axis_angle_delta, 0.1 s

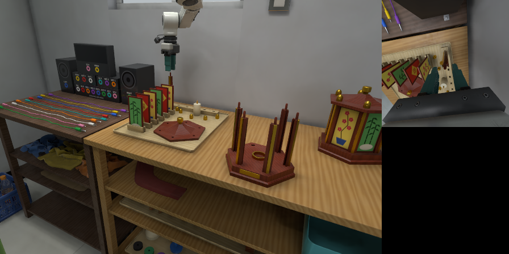R 918 129 217, 0 0 -100, 100 3 0, 34. Base. Camera -140 -536 415, 82 42 -39, 46 -89 3

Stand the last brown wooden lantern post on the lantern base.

position: 0.1 -0.1 -0.4
base: 0.0 0.0 0.0
